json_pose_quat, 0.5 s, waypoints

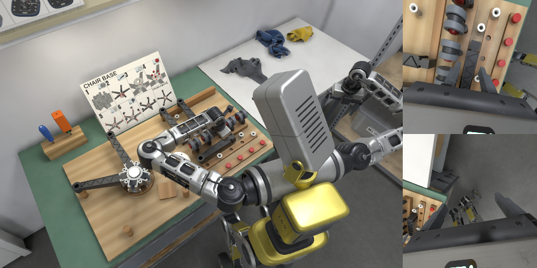R 300 -380 257, 0 0 -100, -57 -82 0, 110. L 407 97 133, 17 -27 -95, -94 -33 -7, 42. Base. Camera -231 401 1124, 55 -18 -81, -31 -95 -1
{"right": {"position": [0.300, -0.380, 0.257], "rotation": [0.001, -0.954, 0.301, 0.001], "gripper": 0.110}, "left": {"position": [0.407, 0.097, 0.133], "rotation": [0.061, 0.801, -0.576, 0.149], "gripper": 0.042}, "base": [0.000, 0.000, 0.000]}

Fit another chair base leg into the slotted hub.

{"left": {"position": [0.406, 0.097, 0.057], "rotation": [0.065, 0.798, -0.580, 0.150]}}
